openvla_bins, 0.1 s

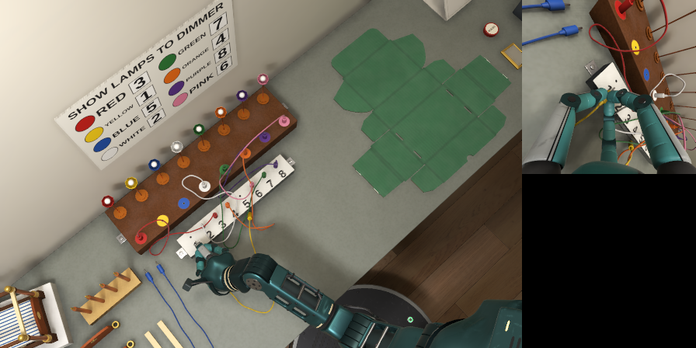R -151 193 1391, -51 -37 78, 45 -88 -13, 3, tips 0 -11 153, 4 2 149, -12 7 153. Base. Camera 2211, 0 -30 -96

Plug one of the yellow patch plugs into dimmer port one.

128 128 128 128 128 128 0 128 128 128 128 128 128 128 128 128 128 128 128
